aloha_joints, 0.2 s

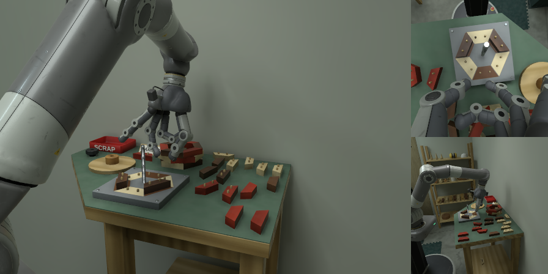R joints 16 31 46 82 -52 110 -104, 554 146 85, -26 -4 -96, -15 99 0, 30, tips 0 -31 176, 30 126 155, 0 23 178, -30 -25 119. Torso joints 588. Camera -18 -446 336, 76 60 -25, 62 -78 1
[0.274, 0.549, 0.801, 1.425, -0.913, 1.924, -1.809, 0.20, 0.000, -0.031, 0.176, 0.030, 0.126, 0.155, 0.000, 0.023, 0.178, -0.030, -0.025, 0.119, 0.588]

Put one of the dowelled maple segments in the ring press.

[0.285, 0.596, 0.715, 1.321, -0.838, 1.912, -1.523, 0.20, 0.000, -0.031, 0.176, 0.030, 0.127, 0.156, 0.000, 0.023, 0.178, -0.030, -0.025, 0.119, 0.588]
